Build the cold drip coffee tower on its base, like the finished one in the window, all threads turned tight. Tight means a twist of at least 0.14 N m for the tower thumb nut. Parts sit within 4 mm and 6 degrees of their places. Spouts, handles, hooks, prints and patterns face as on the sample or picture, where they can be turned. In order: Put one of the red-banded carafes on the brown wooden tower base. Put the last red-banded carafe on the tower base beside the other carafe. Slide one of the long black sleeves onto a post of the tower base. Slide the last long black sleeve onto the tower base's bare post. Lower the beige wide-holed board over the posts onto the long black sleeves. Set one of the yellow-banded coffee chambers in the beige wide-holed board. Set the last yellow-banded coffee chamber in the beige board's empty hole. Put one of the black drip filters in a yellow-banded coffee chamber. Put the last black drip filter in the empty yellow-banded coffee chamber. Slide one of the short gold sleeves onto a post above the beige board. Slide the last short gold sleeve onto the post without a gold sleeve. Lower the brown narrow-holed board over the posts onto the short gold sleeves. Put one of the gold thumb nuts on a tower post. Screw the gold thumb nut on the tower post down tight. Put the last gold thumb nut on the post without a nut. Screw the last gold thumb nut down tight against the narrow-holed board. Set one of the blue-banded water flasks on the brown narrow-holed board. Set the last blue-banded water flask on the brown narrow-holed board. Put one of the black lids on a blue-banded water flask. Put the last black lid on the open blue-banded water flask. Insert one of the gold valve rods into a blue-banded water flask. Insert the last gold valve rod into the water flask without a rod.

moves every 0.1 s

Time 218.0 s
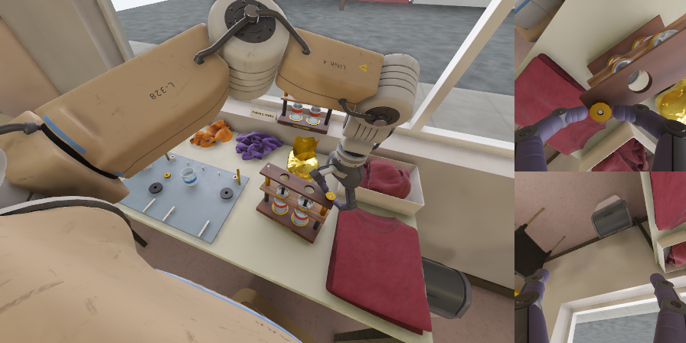C548 R653563254532591526437500578126t500426646i500574647e616493183 L550606322500600500451500587028t500522629i500478631e498520319 E536548

L498499500500443500500e502501498
L498499499500442500500e502498497
L499499499500442499500e501501499
L499498500500441499500e501500499
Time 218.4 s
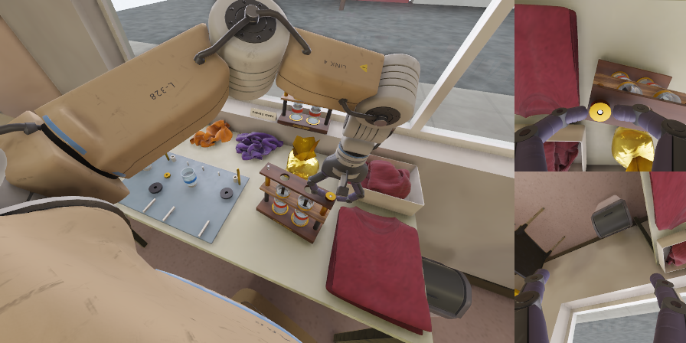C548 R653563254532591526437500578126t500426646i500574647e616493183 L550606322500600500403500523028t500522629i500478631e498519319 E536548

L498499500500442500500e501501499
L498498499500442500500t500495501i500506500
L498499499500443500500e501504500
L498499500500445500500
